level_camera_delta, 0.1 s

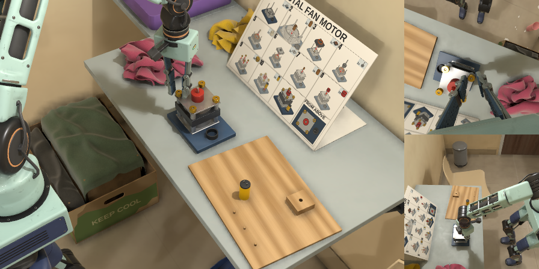R -62 971 1084, 0 100 0, -92 0 39, 27. Base. Camera 1092, 0 73 69, 100 0 0

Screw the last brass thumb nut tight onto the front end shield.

R500500500500442500500 B500500500
